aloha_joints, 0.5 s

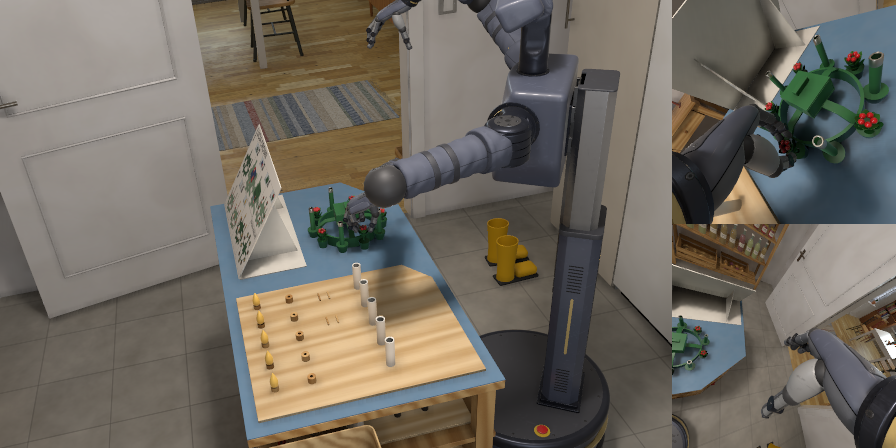R joints 125 45 -82 107 -89 97 -118, 481 -167 481, 0 0 -100, 100 0 0, 96, tips 15 -12 123, 21 106 124, 4 106 125, -13 107 122, -28 104 102. L joints 88 51 -118 127 31 -70 100, 463 183 69, 0 0 -100, -100 -8 0, 23, tips 15 -28 124, 23 -65 125, 7 -67 125, -10 -43 56, -22 -41 51. Torso joints 741. Base. Camera -154 1746 1161, 35 -77 -54, -93 -36 -8
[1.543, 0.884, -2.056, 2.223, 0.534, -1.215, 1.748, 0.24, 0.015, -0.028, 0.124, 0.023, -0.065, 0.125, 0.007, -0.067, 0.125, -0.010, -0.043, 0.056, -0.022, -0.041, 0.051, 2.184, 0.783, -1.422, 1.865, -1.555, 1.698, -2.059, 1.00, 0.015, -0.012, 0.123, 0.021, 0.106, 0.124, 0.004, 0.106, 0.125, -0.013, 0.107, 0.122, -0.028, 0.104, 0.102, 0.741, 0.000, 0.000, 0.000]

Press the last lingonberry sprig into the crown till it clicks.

[1.515, 0.877, -2.060, 2.208, 0.504, -1.208, 1.761, 0.09, 0.018, -0.055, 0.114, 0.022, -0.052, 0.121, 0.006, -0.054, 0.120, -0.010, -0.043, 0.056, -0.021, -0.041, 0.051, 2.185, 0.783, -1.422, 1.867, -1.555, 1.698, -2.059, 1.00, 0.015, -0.012, 0.123, 0.021, 0.106, 0.124, 0.004, 0.106, 0.125, -0.013, 0.107, 0.122, -0.028, 0.104, 0.102, 0.741, 0.000, 0.000, 0.000]
